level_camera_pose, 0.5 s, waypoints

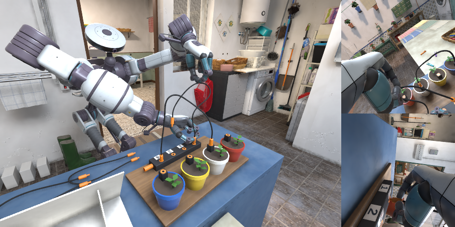R 114 387 624, 69 45 -56, 67 -10 74, 0, tips 24 44 132, 28 69 134, 9 56 79. L 115 141 638, 11 98 -14, -58 18 79, 0, tips 24 -48 134, 28 -64 136, 9 -56 79. Base. Camera 455, 0 39 92, 100 0 0
R529597406569545444567490574000t500500500i500500500m500500500 L529535410511598486442518579000t500500500i500500500m500500500 B500500500

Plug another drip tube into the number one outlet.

R528599405569546444567490574000t505520489i503482490 L529535409511598486442518579000t504477485i505521484
